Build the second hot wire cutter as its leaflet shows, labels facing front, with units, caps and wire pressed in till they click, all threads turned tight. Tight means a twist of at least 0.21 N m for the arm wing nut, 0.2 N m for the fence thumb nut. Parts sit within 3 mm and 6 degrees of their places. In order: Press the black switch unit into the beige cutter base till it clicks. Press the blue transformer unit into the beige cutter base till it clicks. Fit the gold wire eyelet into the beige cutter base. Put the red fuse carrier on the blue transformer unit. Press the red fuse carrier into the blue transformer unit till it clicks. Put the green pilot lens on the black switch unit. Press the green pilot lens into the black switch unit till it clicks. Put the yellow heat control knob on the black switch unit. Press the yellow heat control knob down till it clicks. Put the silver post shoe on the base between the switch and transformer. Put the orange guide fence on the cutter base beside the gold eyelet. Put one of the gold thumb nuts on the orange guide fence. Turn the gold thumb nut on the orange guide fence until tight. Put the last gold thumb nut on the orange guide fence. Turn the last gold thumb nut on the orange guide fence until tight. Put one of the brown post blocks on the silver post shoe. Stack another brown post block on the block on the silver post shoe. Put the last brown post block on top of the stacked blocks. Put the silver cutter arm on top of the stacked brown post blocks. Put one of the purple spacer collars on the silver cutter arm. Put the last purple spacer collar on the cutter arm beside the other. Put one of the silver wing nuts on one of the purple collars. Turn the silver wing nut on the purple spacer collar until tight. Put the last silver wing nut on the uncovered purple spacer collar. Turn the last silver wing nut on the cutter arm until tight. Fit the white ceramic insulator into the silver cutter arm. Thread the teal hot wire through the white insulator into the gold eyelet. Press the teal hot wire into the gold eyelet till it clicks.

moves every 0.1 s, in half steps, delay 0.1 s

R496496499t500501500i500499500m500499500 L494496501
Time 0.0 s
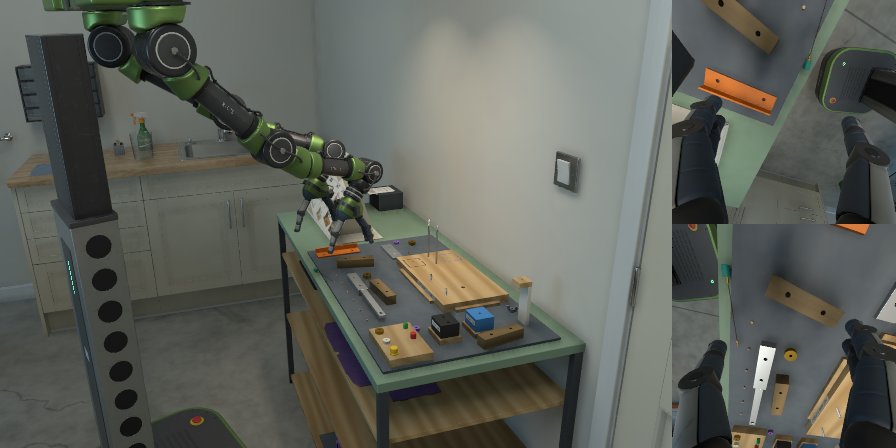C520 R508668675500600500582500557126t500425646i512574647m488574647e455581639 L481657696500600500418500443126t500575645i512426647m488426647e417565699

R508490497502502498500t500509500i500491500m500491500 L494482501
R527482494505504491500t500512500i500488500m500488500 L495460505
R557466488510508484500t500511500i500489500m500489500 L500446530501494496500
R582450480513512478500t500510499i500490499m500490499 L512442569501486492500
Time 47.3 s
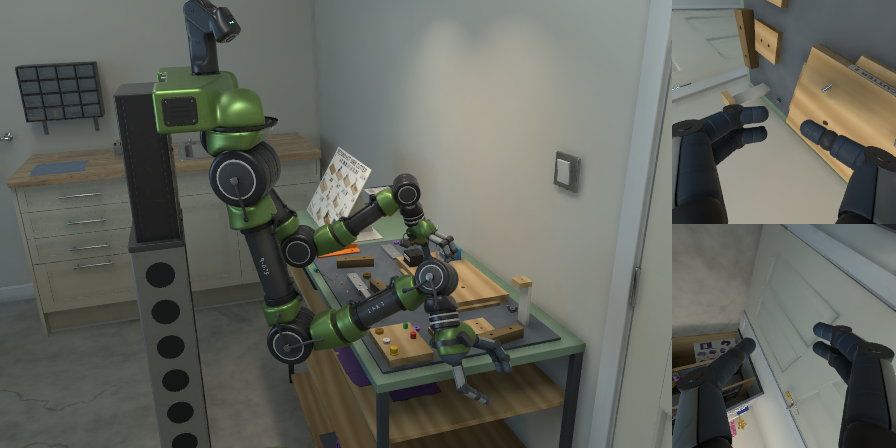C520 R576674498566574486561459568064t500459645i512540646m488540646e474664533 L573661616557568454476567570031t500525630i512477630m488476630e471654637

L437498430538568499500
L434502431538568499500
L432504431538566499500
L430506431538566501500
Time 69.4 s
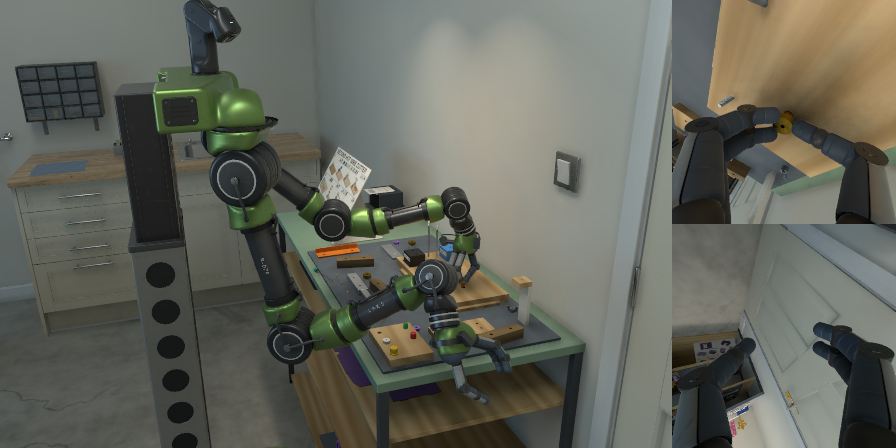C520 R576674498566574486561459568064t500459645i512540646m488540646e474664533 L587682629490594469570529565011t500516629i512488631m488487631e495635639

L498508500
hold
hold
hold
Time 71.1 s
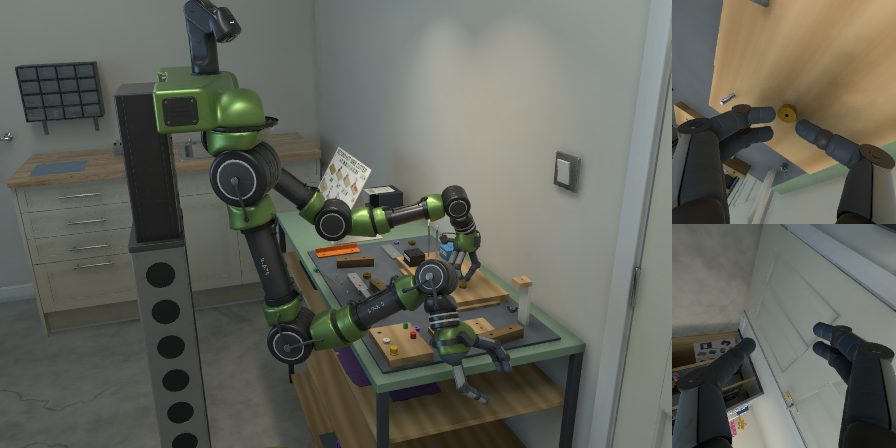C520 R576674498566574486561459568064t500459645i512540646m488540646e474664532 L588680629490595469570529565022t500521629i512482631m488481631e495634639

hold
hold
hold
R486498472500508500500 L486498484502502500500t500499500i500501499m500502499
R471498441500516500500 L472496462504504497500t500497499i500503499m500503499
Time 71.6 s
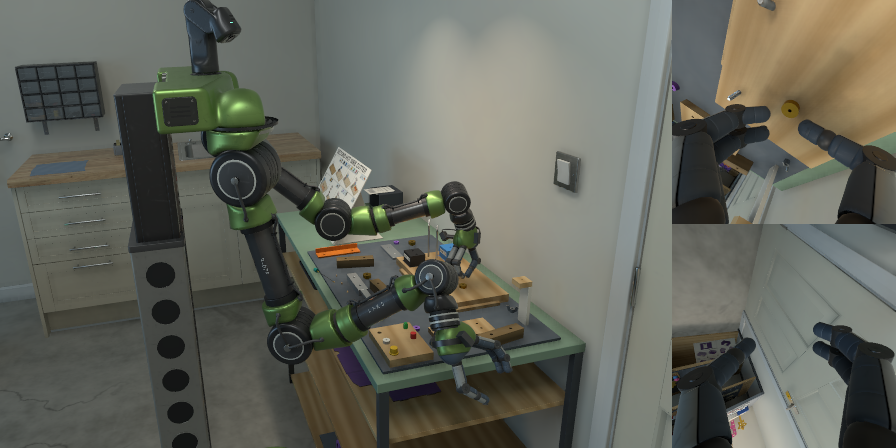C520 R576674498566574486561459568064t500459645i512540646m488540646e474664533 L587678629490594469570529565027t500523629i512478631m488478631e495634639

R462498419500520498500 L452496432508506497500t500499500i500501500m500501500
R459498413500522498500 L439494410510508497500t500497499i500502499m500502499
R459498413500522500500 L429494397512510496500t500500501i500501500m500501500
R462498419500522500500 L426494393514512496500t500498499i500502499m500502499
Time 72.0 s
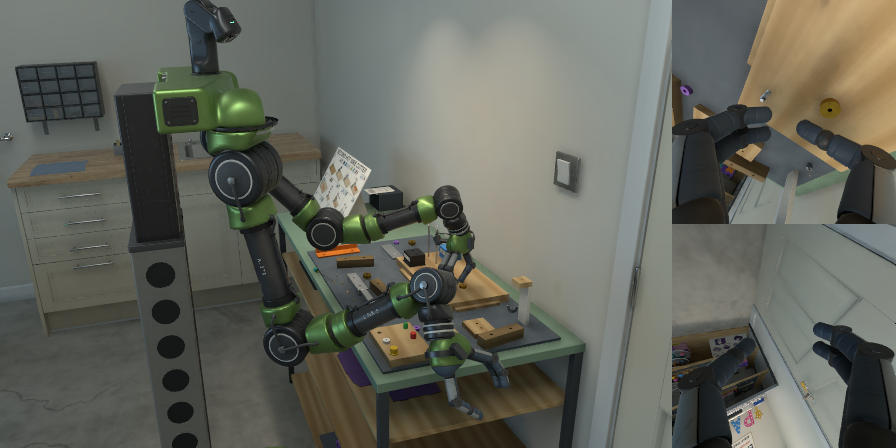C520 R570674484564574479568458560064t500459645i512540646m488540646e472664531 L580677617490596474573525564023t500521629i512480630m488480630e490639634

R474498443 L426494393514512496500t500500501i500500501m500500501
R486498472500508500500 L426494393512512496500
L426494393512512496500
L426492393512512496500
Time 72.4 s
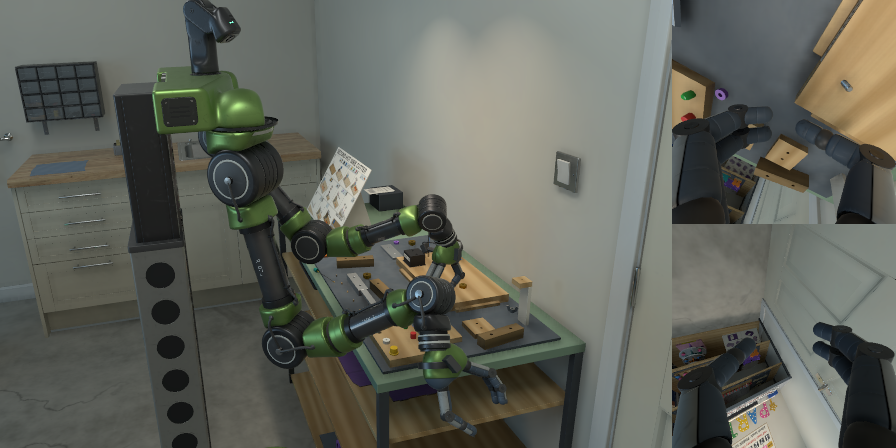C520 R566674475562574474573458554064t500459645i512540646m488540646e472664529 L567676598492598482578517560022t500520629i512481631m488481631e481645625

L426494393512512496500
L426492391512510496500
L426494393512510496500
L428494395512510496500
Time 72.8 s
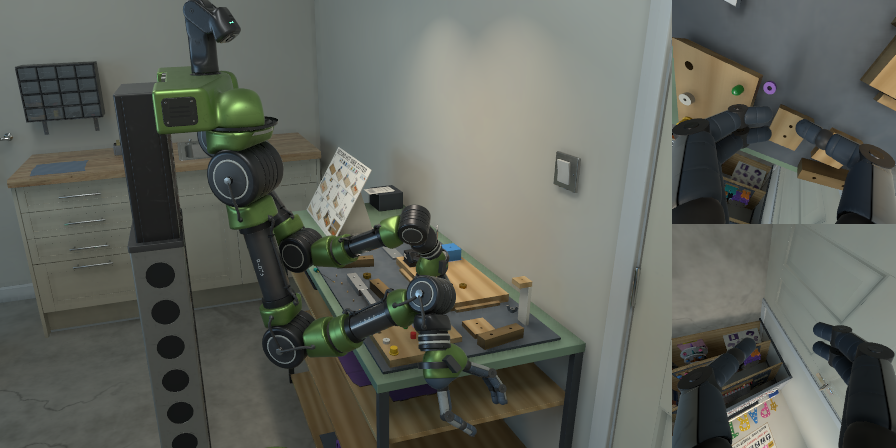C520 R566674475562574474573458554064t500459645i512540646m488540646e473664529 L555675579493599490582511556023t500520630i512481631m488480631e474648616

L439494412510510497500
L452494432508508497500
L472496462
L486498484
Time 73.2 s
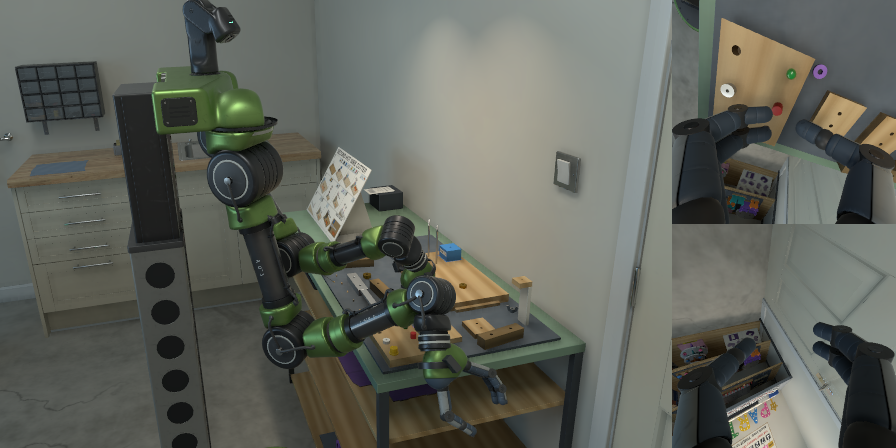C520 R566674475562574474573458554064t500459645i512540646m488540646e473664529 L545675565495600497585506552023t500520630i512481631m488480631e469648608

hold
L498500502500500500500
hold
L498502500
L498516500
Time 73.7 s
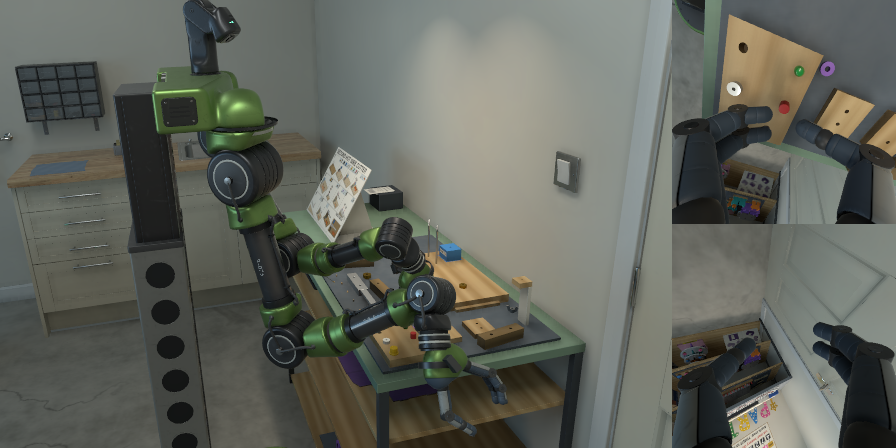C520 R566674475562574474573458554064t500459645i512540646m488540646e473664529 L544675564495600497586505552023t500520630i512481631m488480631e468648607

L498534500
L498544502
L498542502
L498538502
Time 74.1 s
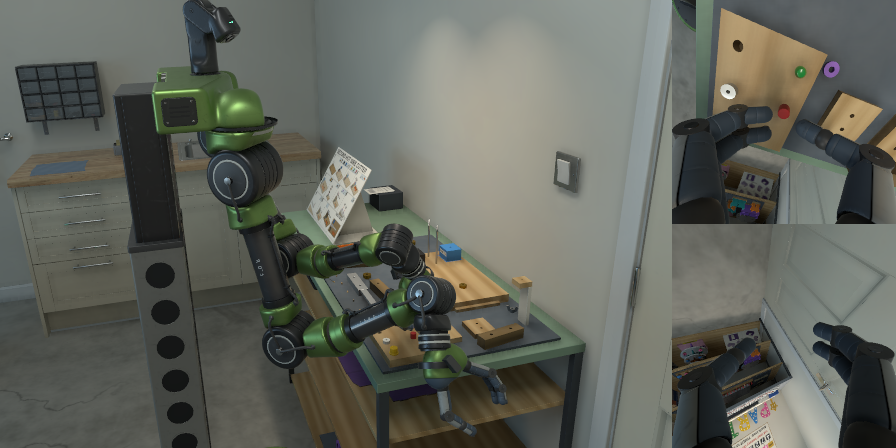C520 R566674475562574474573458554064t500459645i512540646m488540646e473664529 L544680563495600497586506552023t500520630i512481631m488480631e467648608

L498532500
L496522501
hold
hold
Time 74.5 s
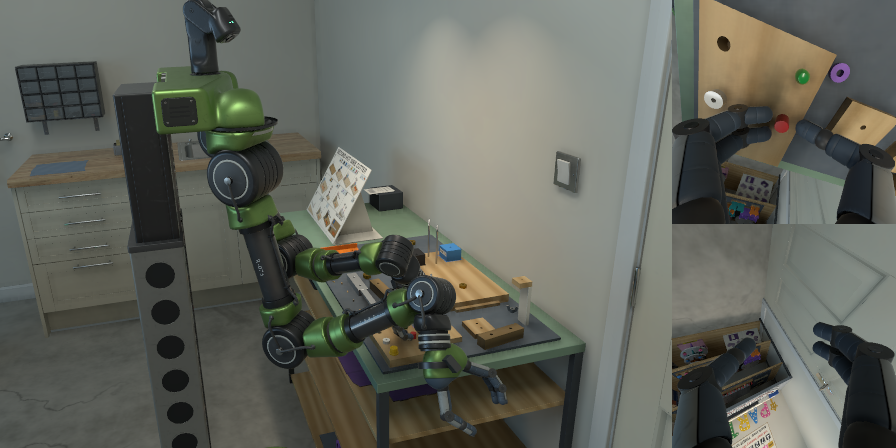C520 R566674475562574474573458554064t500459645i512540646m488540646e473664529 L544686563495600497586506552023t500520630i512481631m488480631e466649609

hold
L498500502t500495500i500505500m500506500
hold
Lt500495500i500505500
Lt500495500i500505500m500506499
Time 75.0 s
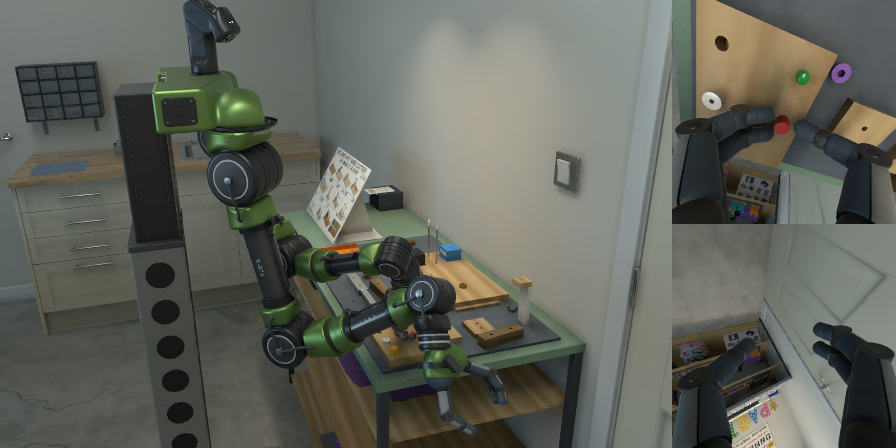C520 R566674475562574474573458554064t500459645i512540646m488540646e473664529 L544686563495600497586505552016t500517629i512483631m488484631e466649609

Lt500495500i500505500m500506499
Lt500495500i500505500
Lt500501500i500505500m500501500
Lt500501500i500505500
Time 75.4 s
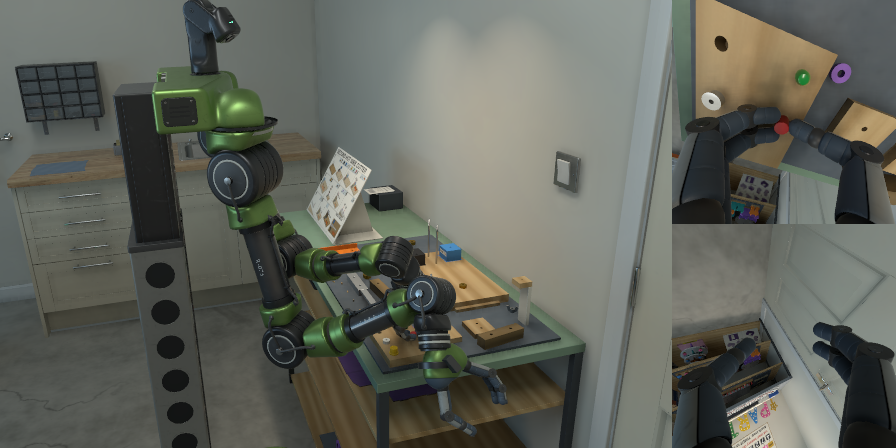C520 R566674475562574474573458554064t500459645i512540646m488540646e473664529 L544686563495600497586505552007t500513630i512489631m488489631e466649609

Lt500498499i500501499m500502499
Lt500496499
hold
hold
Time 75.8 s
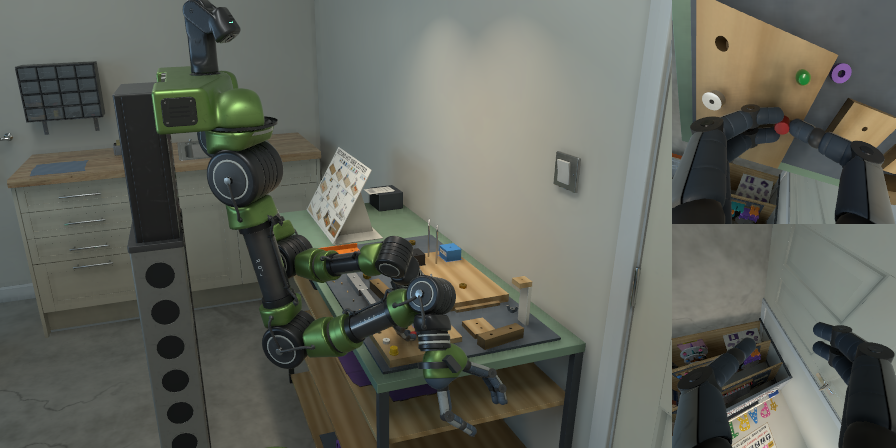C520 R566674475562574474573458554064t500459645i512540646m488540646e473664529 L544686563495600497586505552006t500513630i512490631m488489631e466649609

L498490500i500501499
L498482500
L498476500
L498474502
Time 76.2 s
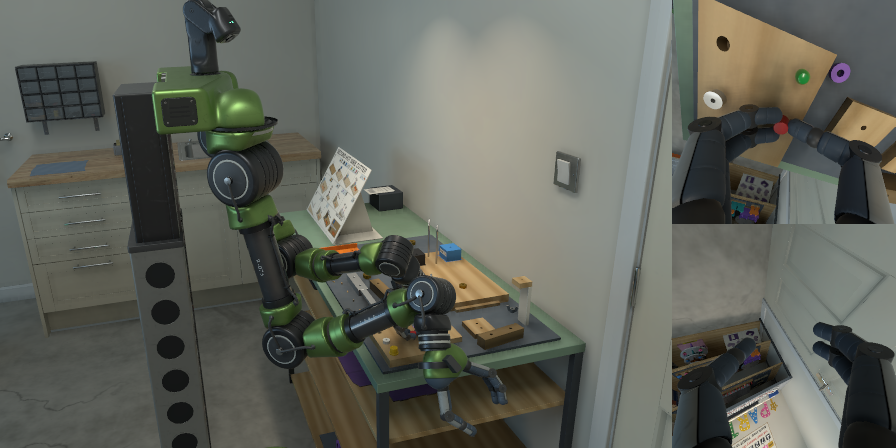C520 R566674475562574474573458554064t500459645i512540646m488540646e473664529 L544685563495600497586506552005t500512630i512490631m488489631e466649609

L499470506
L502464516500496500500
L515462548500486500500
L531462587500474500500
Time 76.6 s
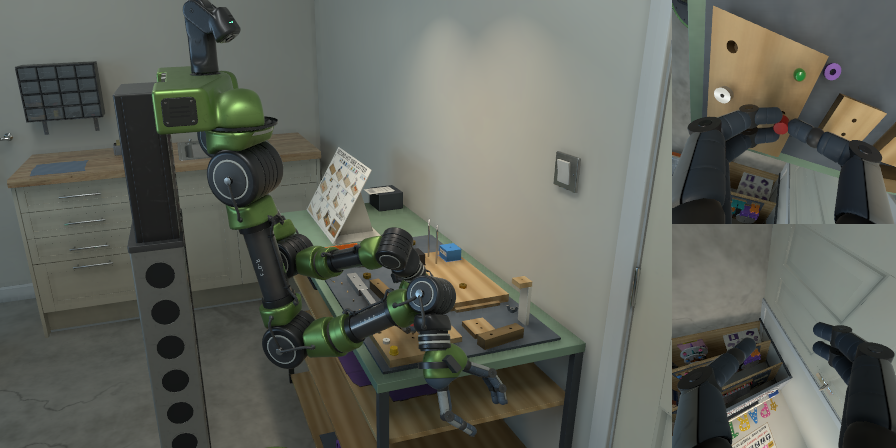C520 R566674475562574474573458554064t500459645i512540646m488540646e473664529 L545680564495600497585505552005t500512630i512490631m488489631e467649608

L538466614500466500500
L542466625500462500500
L542468627502460500500
L542466625502460500500
